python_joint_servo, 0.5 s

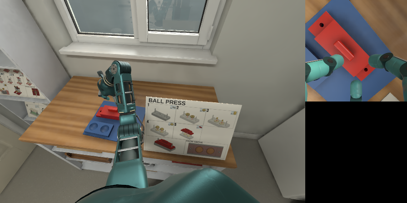R joints 34 48 87 46 -109 114, 583 -240 169, 24 -10 -97, -60 -79 -6, 42, tips 0 -29 152, 26 15 152, -25 15 152. Torso joints 575. Base. Head -45 49. Camera 86 -55 688, 47 -47 -75, -70 -71 0
arm.servo_j([0.591, 0.839, 1.515, 0.796, -1.907, 1.993])
arm.gripper.move(0.042)
arm.move_thumb(0.000, -0.029, 0.152)
arm.move_index(0.026, 0.015, 0.152)
arm.move_middle(-0.025, 0.015, 0.152)
torso.move(0.575)
base.move(0.000, 0.000, 0.000)
head.move(-0.782, 0.849)

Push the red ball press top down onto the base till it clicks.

arm.servo_j([0.521, 0.998, 0.975, 0.749, -1.907, 1.772])
arm.move_middle(-0.026, 0.015, 0.152)
base.move(0.000, 0.000, 0.001)
head.move(-0.780, 0.850)
